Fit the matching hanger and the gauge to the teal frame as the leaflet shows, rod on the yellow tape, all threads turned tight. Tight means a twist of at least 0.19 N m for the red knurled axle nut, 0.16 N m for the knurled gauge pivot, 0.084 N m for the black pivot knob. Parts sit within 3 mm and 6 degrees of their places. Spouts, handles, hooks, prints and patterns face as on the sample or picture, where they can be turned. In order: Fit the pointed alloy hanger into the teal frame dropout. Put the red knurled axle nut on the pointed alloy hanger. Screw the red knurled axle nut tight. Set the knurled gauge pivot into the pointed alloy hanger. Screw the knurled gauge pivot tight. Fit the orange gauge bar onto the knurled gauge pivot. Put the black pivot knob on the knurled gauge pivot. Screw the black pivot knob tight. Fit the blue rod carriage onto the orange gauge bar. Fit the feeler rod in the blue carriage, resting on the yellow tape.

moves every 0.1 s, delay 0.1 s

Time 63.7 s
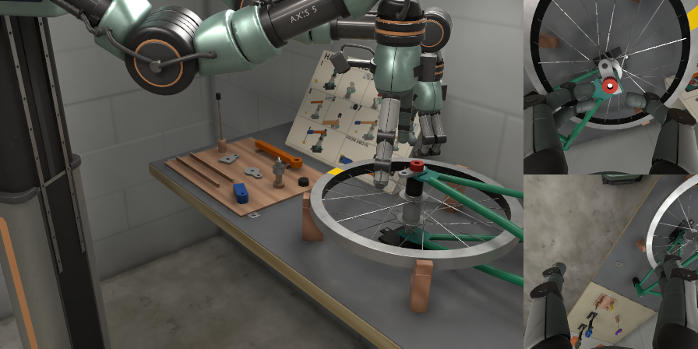C526 R542575419500600500531500595126t500425646i512574647m488574647e469543435 L575610501500600500483500598037t500527630i512473631m488473630e500545528

hold
Lt500502502i500499502m500499502
Lt500511510i500489510m500489511
Lt500527517i500471517m500471517
Lt500540514i500464514m500464514
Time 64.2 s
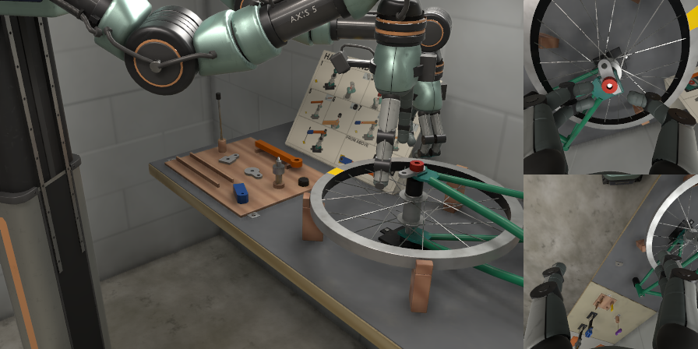C526 R542575419500600500531500595126t500425646i512574647m488574647e469543435 L575610501499600500483500598050t500534636i512467637m488467637e500545528

Lt500537506i500469507m500469507
hold
Li500489499m500489499
hold
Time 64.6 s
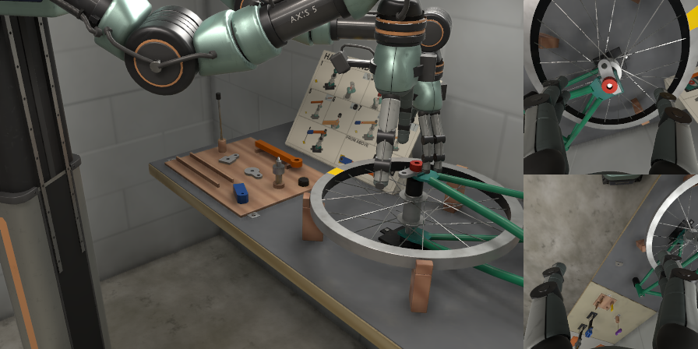C526 R542575419500600500531500595126t500425646i512574647m488574647e469543435 L575610501499600500483500598126t500575646i512430648m488430648e500545528

hold
L497495502500499498500t500492500i500509500m500508500
L495491504499497496500t500488500i500512500m500511500
L490491508497494494500t500489499i500511499m500511499
